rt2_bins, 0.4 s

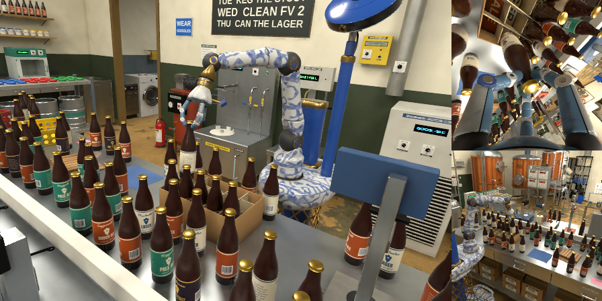R 478 -232 346, 45 1 -89, 89 1 45, 21, tips 0 -16 145, 15 8 146, -20 11 146. Base. Camera 1250 480 632, -77 -54 -34, -59 80 5

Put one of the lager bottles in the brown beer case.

0 131 129 122 128 128 128 243 128 128 128 127 128 127 128 128 128 128 128 128
